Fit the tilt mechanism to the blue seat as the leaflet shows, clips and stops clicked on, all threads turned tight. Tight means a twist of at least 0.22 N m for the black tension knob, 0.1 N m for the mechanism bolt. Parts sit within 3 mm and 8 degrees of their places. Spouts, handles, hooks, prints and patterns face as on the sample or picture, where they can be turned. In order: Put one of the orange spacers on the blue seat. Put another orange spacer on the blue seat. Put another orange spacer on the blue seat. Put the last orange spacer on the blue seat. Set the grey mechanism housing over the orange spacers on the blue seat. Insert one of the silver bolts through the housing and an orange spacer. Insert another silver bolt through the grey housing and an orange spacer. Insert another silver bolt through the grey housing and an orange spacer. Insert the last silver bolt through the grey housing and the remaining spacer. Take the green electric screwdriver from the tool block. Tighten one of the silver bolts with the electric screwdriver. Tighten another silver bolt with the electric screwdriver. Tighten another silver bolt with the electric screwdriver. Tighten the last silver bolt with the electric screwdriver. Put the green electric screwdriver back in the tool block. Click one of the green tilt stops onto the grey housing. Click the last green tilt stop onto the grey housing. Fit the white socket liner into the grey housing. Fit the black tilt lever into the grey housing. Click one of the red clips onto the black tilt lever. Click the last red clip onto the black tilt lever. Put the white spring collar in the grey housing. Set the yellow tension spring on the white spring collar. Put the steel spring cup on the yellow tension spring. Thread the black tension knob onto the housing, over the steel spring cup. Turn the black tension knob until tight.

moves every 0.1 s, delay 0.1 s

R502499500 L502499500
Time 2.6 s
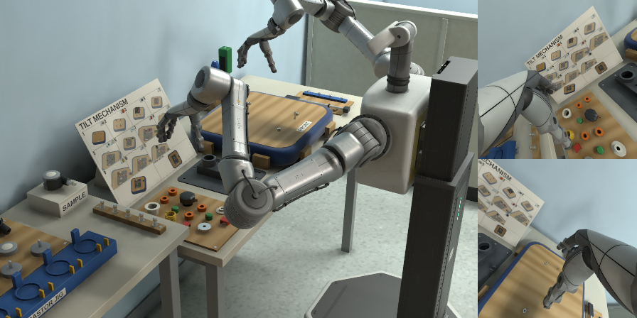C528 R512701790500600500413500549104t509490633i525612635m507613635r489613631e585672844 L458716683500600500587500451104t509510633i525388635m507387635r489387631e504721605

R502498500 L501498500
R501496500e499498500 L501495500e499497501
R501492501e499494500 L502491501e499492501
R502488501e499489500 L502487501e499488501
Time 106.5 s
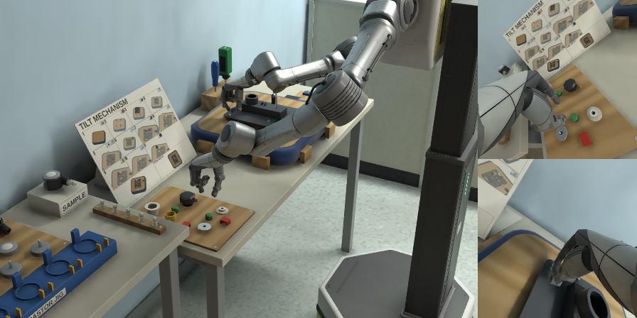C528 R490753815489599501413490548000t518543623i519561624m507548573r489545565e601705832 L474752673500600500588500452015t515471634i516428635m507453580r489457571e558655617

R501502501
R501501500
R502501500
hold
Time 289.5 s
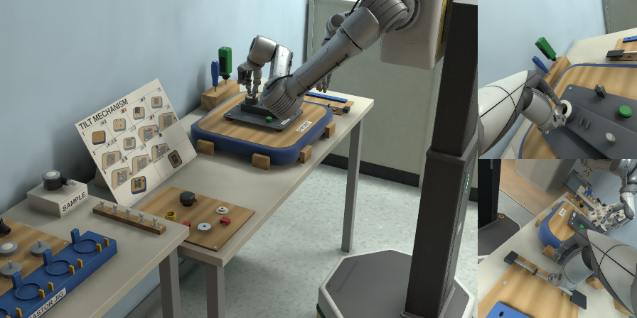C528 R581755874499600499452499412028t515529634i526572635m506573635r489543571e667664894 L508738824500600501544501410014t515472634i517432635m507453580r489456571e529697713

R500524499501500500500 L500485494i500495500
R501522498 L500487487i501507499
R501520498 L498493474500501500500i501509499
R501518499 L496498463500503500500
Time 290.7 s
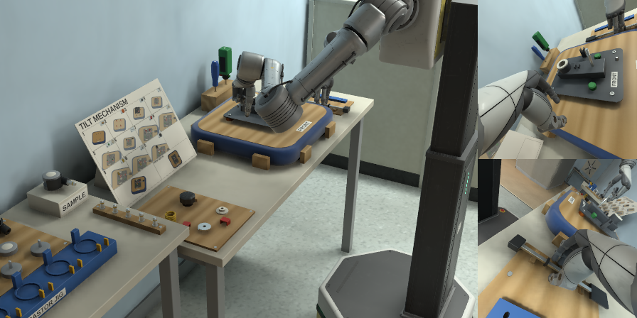C528 R581772874500600500452500412028t515529634i526572635m506573635r489543571e663675890 L502738780499600500523500403018t515473634i517425636m507453580r489456571e525686669

L492507446500511499500
L492508446500511499500
L493508446500511499500
L493508446499511500500
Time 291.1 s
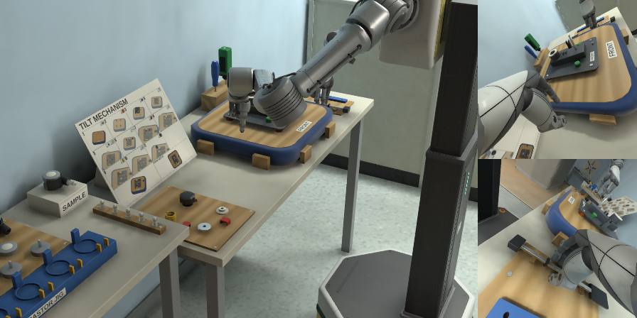C528 R581772874500600500452500412028t515529634i526572635m506573635r489543571e663675890 L499741757500600500507500400018t515473634i517426636m507453580r489456571e526671651

L493507446499511500500
L493507446500511499500
L492508446500511499500
L493508447499511500500
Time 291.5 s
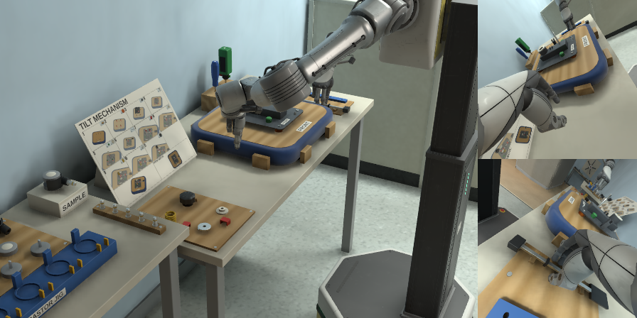C528 R581772874500600500452500412028t515529634i526572635m506573635r489543571e663675890 L496745734500600500490500400018t515473634i517426636m507453580r489456571e527655639

L493507447499511500500
L493507447499511499500
L493508446500512499500
L493508446500512499500
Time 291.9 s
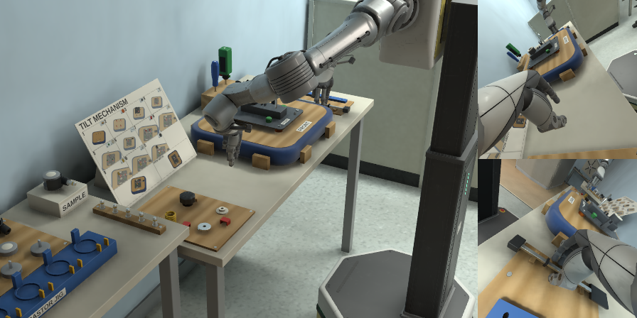C528 R581772874500600500452500412028t515529634i526572635m506573635r489543571e663675890 L492749709499600500473500404018t515473634i517426636m507453580r489456571e532648632

L494508447499511499500e504500496
L494508447499511499500e504501497
L493509447499510500500e504504498
L494509448499508500500e502507500
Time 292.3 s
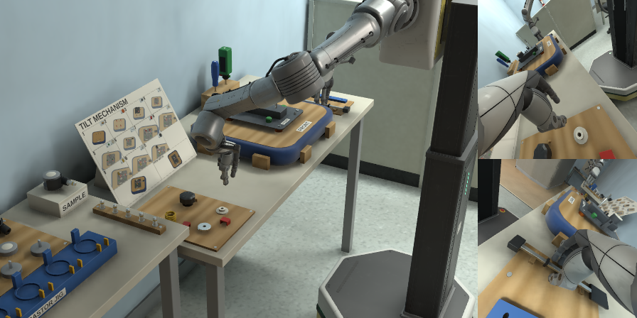C528 R581772874500600500452500412028t515529634i526572635m506573635r489543571e663675890 L490752689500600501459501409018t515473634i517426636m507453580r489456571e534648630

L495510455499505499500
L496511464499503499500
L498511477
L500511489
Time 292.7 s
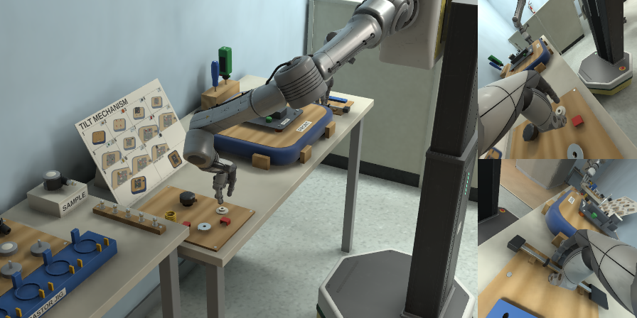C528 R581772874500600500452500412028t515529634i526572635m506573635r489543571e663675890 L487756669500600501452501413018t515473634i517426636m507453580r489456571e535651630

L501511497
L501510499
L501506500
hold
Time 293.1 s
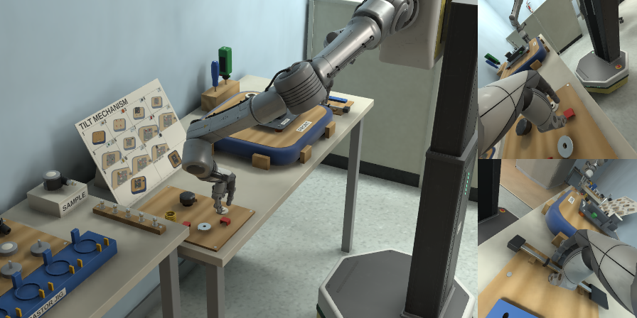C528 R581772874500600500452500412028t515529634i526572635m506573635r489543571e663675890 L487761666501600500451500413018t515473634i517426636m507453580r489456571e535655631

hold
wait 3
R501500501 L502499501
hold
L501499501
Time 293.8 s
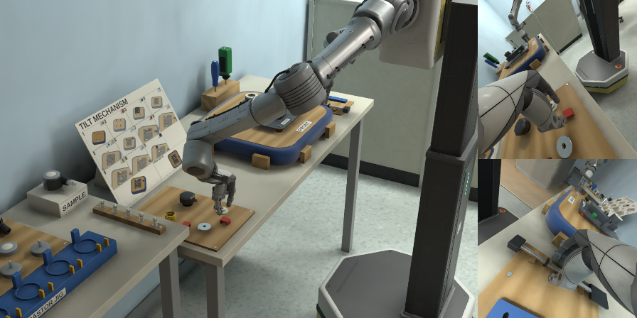C528 R581772874500600500452500412028t515529634i526572635m506573635r489543571e663675890 L487762666500600500451500413018t515473634i517426636m507453580r489456571e535656632

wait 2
Rt500502500i500498500m500499500
Rt501505500i500495500m500495500
Ri500495500
Rt501504500i500494500m500495500
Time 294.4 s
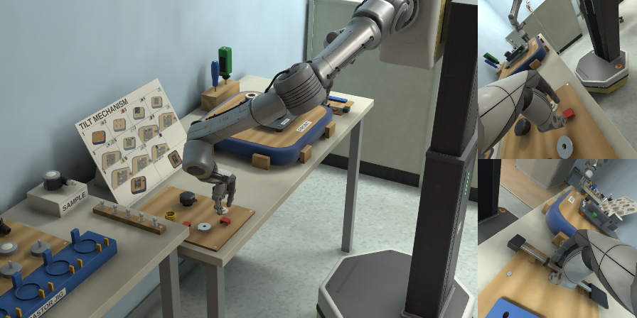C528 R581772874500600500452500412021t515532634i526569636m506570635r489543571e663675890 L487762667500600500451500413018t515473634i517426636m507453580r489456571e535656632

Rt501504500i500494500m500495500
Rt501504500i500494500m500495500
Rt501504500i500494500m500495500
Rt501504500i500494500m500495500
